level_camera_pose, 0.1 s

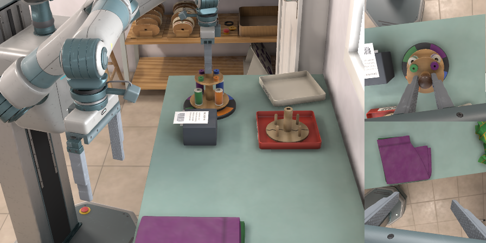R -197 666 872, 0 100 0, -36 0 -93, 128. L 47 869 1731, -1 100 0, 4 0 100, 31. Base. Camera 1031, -3 53 85, 100 5 0
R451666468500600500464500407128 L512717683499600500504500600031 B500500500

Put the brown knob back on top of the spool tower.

L512718683500600500562500579000
